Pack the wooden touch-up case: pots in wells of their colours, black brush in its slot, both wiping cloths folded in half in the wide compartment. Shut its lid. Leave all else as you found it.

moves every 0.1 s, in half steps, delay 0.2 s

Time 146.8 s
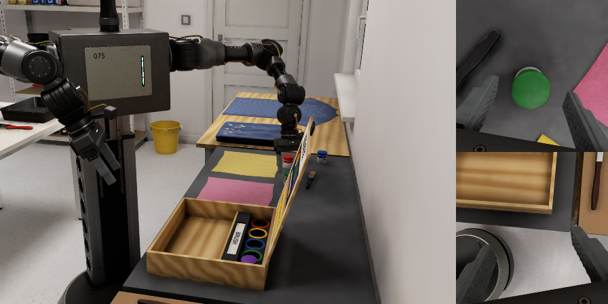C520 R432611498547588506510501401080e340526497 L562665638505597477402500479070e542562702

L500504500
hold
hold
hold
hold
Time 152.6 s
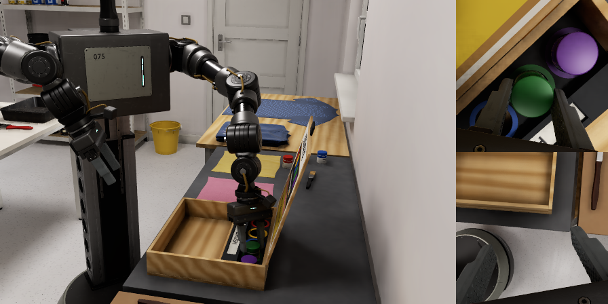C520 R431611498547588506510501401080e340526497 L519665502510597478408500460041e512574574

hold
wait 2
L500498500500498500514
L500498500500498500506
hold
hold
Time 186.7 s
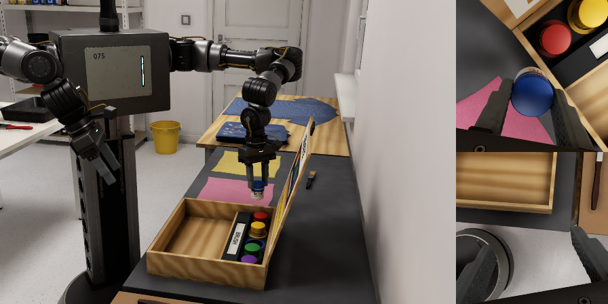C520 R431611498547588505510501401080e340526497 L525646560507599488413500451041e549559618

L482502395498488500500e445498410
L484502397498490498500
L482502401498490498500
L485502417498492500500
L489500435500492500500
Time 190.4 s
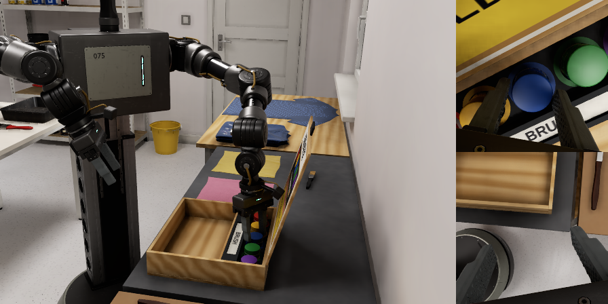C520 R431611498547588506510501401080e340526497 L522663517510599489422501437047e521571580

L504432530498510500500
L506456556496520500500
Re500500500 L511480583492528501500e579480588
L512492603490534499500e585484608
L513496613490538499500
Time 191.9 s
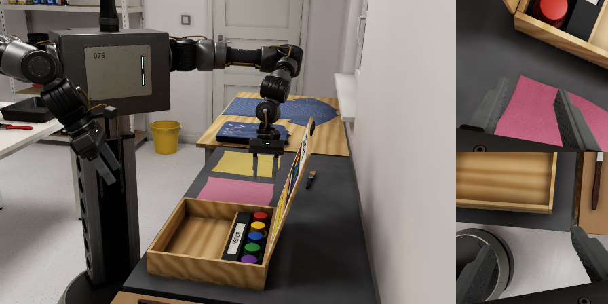C520 R431611498547588506510501401080e340526497 L533646580495594466400497505050e556561655

L562510597498510500500
L566512595498508498500
L567514593496508498500
L569514593496508500500
L569514593496508500500
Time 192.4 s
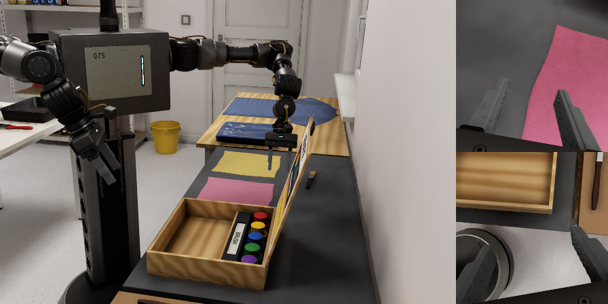C520 R431611498547588506510501401080e340526497 L548649605493593464401498514050e550561685

L569512591498508500500e472498552
L567512591498508498500e475500542
L567512591498510498500e482502531
L569512591496510498500e486500523
L569514593496508500500
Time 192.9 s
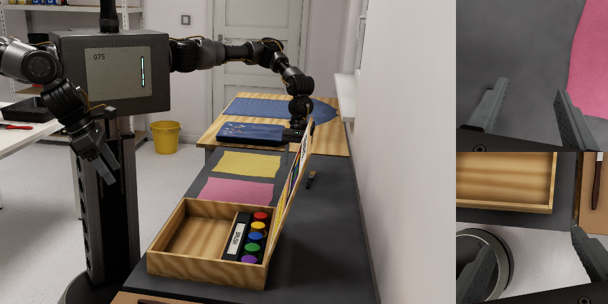C520 R431611498547588506510501401080e340527497 L564652627490592462402498520050e542560701

L567514591498508500500
L561512584498508498500
L554510572498506498500
L538506553
L525504532500502500500
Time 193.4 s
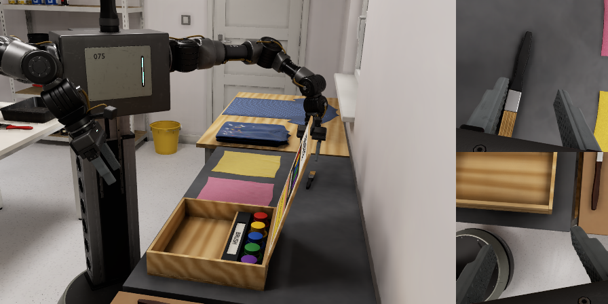C520 R432611498547588506510501401080e340526497 L582655652487590459404499529050e541560703

L516504519
L513502515500502498500
hold
L502500504
hold
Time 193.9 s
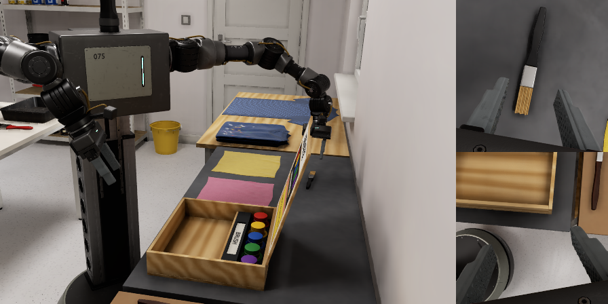C520 R432611498547588506510501401080e340526497 L588656659487590459405500531050e543560701

hold
hold
L497520492
L495542484
L492558481
L492562479500498500500
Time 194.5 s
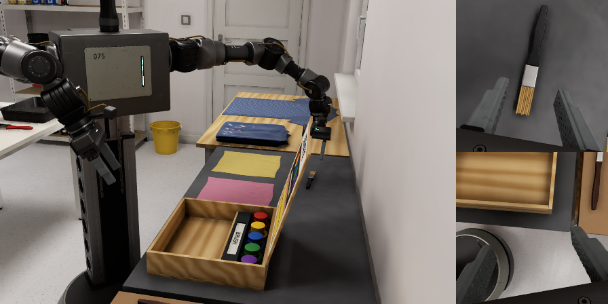C520 R431611498547588505510501401080e340526497 L588659659487590459405500531050e543560700

L494558480
L495548484500498500500
L495532490
L497518492500500500464
L500508496
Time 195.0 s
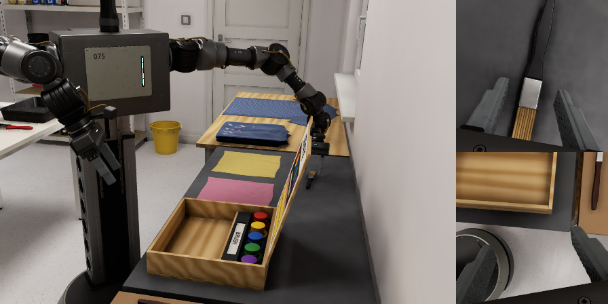C520 R431611498547588506510501401080e340526497 L586673654486590459405499530050e547565693

hold
hold
hold
hold
hold
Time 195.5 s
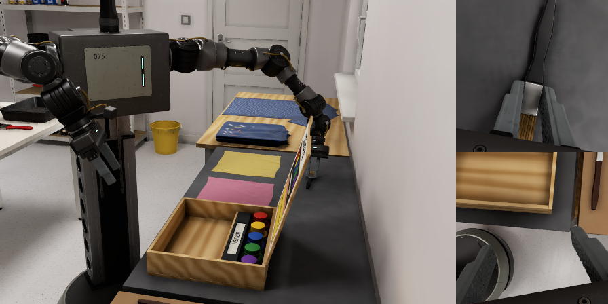C520 R431611498547588506510501401080e340526497 L586675653487590459405499530019e547566691

L500500500
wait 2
L498476500
L498448500
L498420498
L491408491
L474414472500504500500
L454430449500508502500
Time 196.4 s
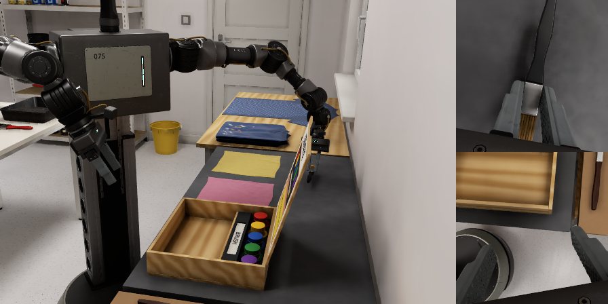C520 R432611498547588506510501401080e340526497 L586666653487590459405500530019e545562696

L436456427500512502500
L427476415500514502500
L423488410500516500500
L423488410498514500500
L425490410498514500500
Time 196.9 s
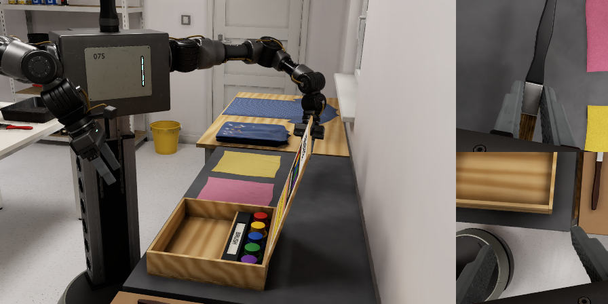C520 R431611498547588506510501401080e340526497 L574651639484591461407500536019e542559702

L427490409500514502500
L430492405500512502500
L432494403500508500500
L436496403500500500500
L440498400498492500500e528506428
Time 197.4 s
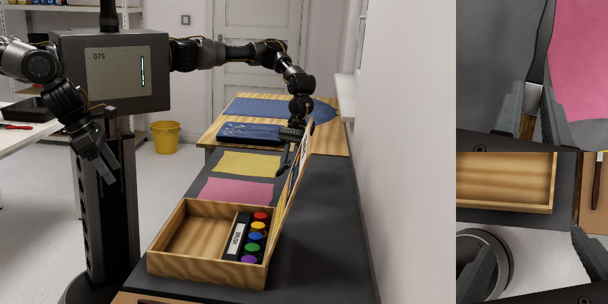C520 R431611498547588505510501401080e340526497 L555648616479590463412499548019e546560694

L444498398498488500500e528504418
L446500394500488500500
L448502396500490500500
L452502395500490500500
L452502395500488500500
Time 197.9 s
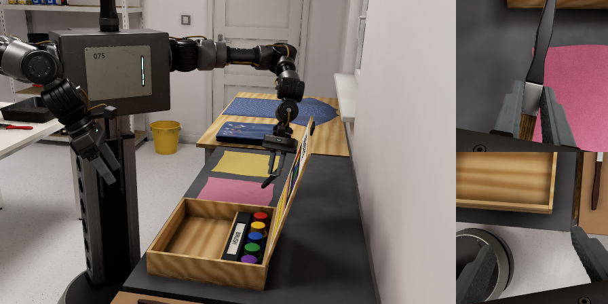C520 R431611498547588505510501401080e340527497 L540648590482591462409500542019e553562674

L452502395498488500500e503508389
L450502396498488500500
L450502394500488500500
L450502394500488500500
L452504395500488498500
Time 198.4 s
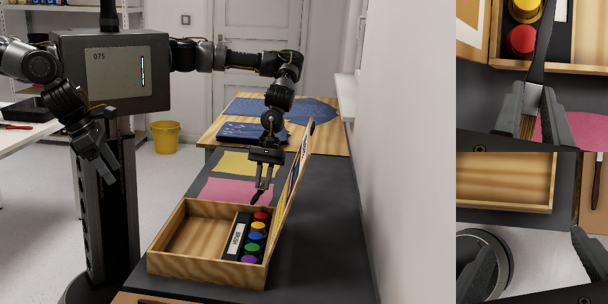C520 R431611498547588505510501401080e340526497 L527649563485590460406499533019e555565646

L452504395498490498500
L452502397498490500500e462508395
L457508409500490500500e458506403
L464516425500490500500e462508423
L478528454e472522454
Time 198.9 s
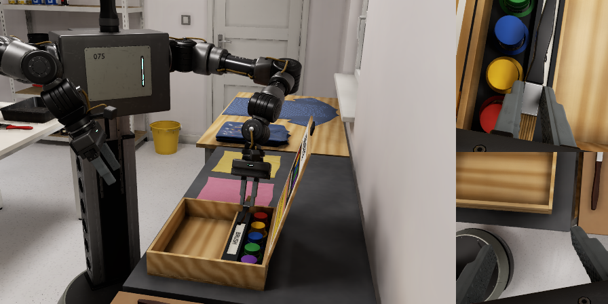C520 R431611498547588505510501401080e340526497 L515650535489590459403499524019e548569617

L490534479e484524479
L500524496
hold
hold
hold
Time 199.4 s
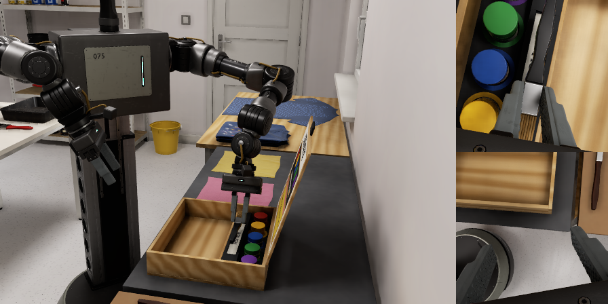C520 R431611498547588506510501401080e340526497 L510656524491590458402499519019e542572605

hold
L498518506510496497500
L497532510518492495500
L495536508
L498528502
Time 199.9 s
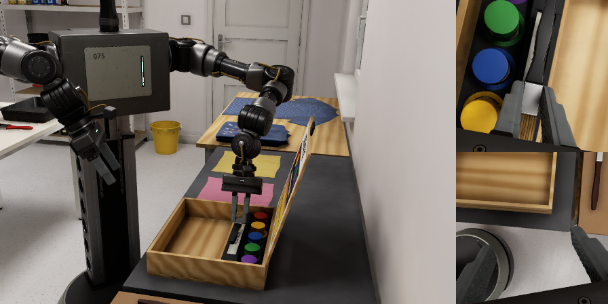C520 R431611498547588505510501401080e340526497 L510657525492591460402499519019e541573604

L500518502
hold
L500502502502500500500
hold
L500500500
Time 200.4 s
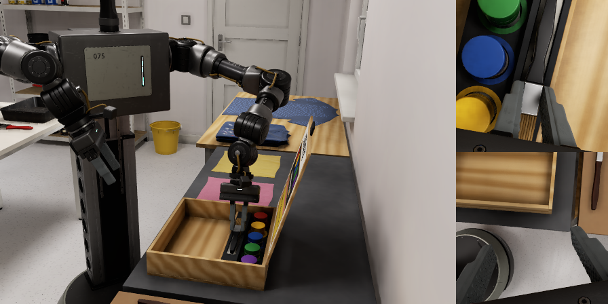C520 R431611498547588505510501401080e340526497 L509663526494593464401500516019e539576601

L500500500502500500514
L500500500502500500509
L500498500
hold
hold
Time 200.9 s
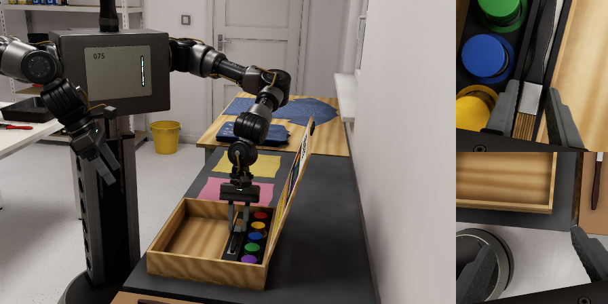C520 R431611498547588506510501401080e340526497 L509663526495594465401500516028e539575601

hold
L500486500
L500466500
L498442502
L495426508
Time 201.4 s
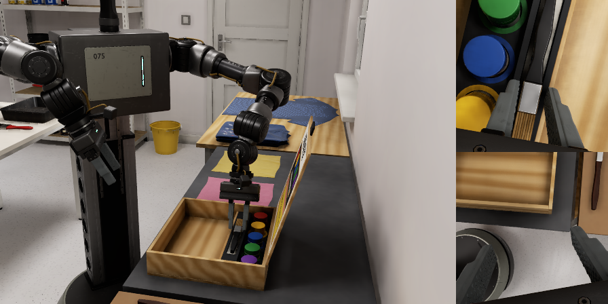C520 R431611498547588506510501401080e340526497 L509661526495594466401500516028e539575601

L490416523500500500517e517442515
L483414543
L477424564
L470434575
L472446572
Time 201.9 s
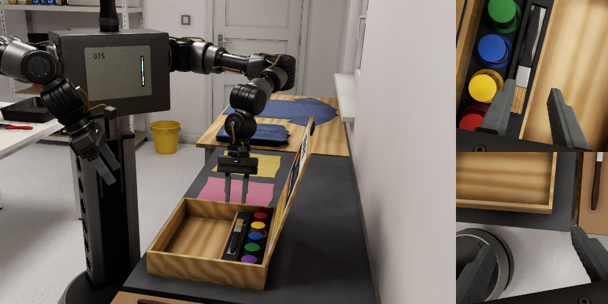C520 R431611498547588506510501401080e340526497 L506642532495594465401500516042e542563604

L476458558
L485474537
L491488517
hold
hold
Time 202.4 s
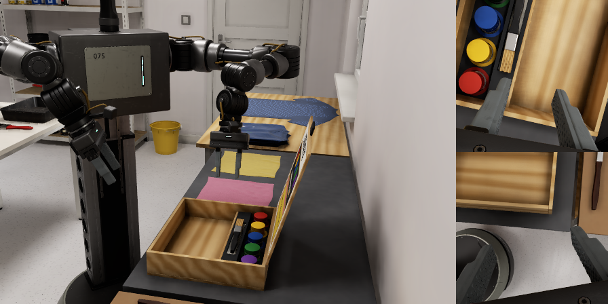C520 R431611498547588506510501401080e340526497 L501631546495594465401501516045e547555612

hold
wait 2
B500500502
B500500509
B500500519
L502500502 B500500530
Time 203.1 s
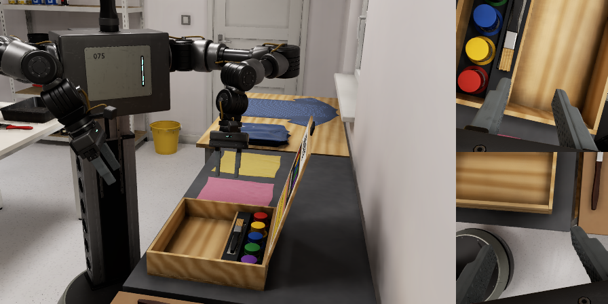C520 R432611498547588506510501401080e340526497 L501631546495594466401500516045e547555612

R504500502 L504500504 B500500539
B500500549
R502500502 B500500557
L500500502 B500500564
B500500570
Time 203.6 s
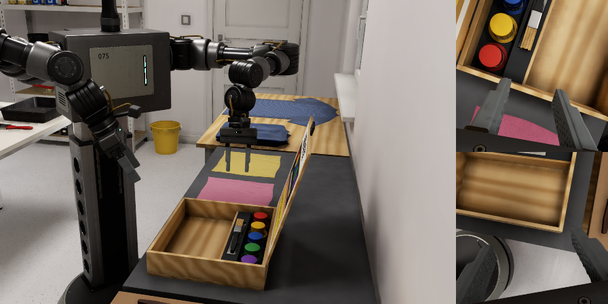C520 R447611503546588511522501402080e357526492 L510631559499594465400500505045e548555629

R502498502 B500500575
L500500502 B500500580
B500500583
R500500502 L500500502500498500500 B500500584
B500500585
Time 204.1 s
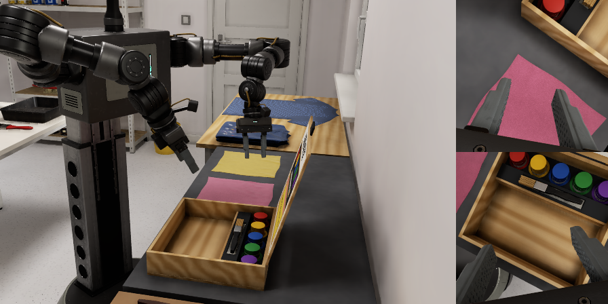C520 R479611521542588523546501411080e395526486 L526631591508594466402500479045e545555669

B500500583
B500500582
B500500578
B500500573
B500500567
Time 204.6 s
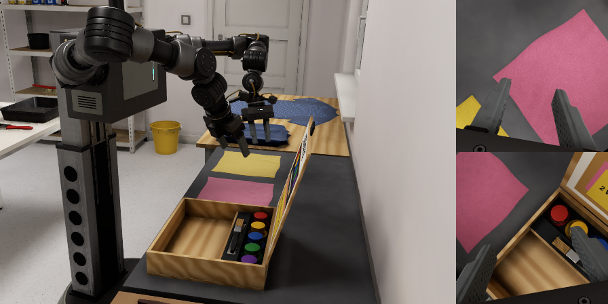C520 R507611548534588533568501427080e439526493 L533631628517594470412500452045e528555712

B500500560
B500500553
R498500498 B500500544
R498500498 L500498498 B500500534
R498500496 B500500525
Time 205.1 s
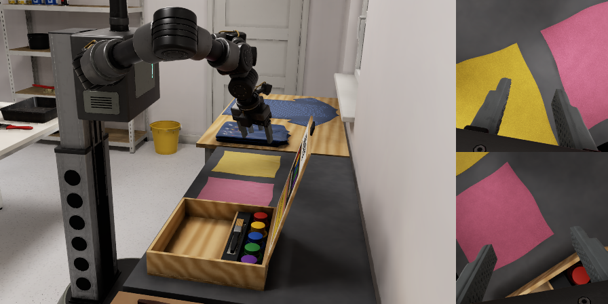C520 R526611580524588541585501447080e471526507 L530631664524594475428500431045e506555740

L500498496 B500500515
R500500496 L500500496500502500500
hold
hold
hold
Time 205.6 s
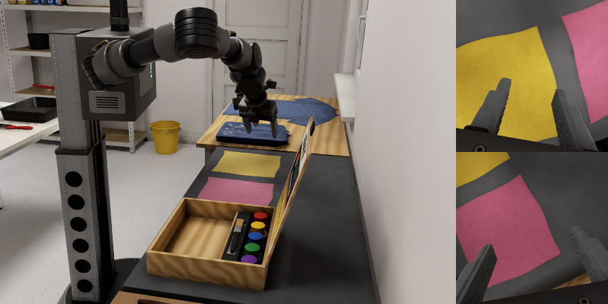C520 R530611590521588542589501454080e481527513 L527631674526594477433500426045e497555748

hold
R497508514500498500465 L501508514500508500500
R494520531498496500500 L502516530500518500500
R490534553496494500500 L503524544500528500500
R489542569496494500500 L504526552500532500500
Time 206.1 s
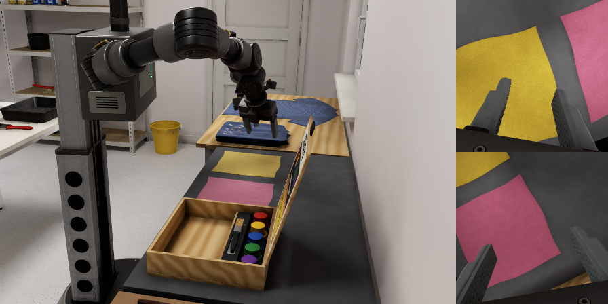C520 R529611590521588543589501455080e481527513 L527631675525594476431500427045e497556749

R486552581496492502500 L504530556500534500500
R485556585494492502500e553524582 L504528556500534500500
R483558590494490502500e551524592 L504528554500534500500
R483558592494490500500e548532595 L504528554500534500500
R483560592496490500500e541538593 L504530556500534500500
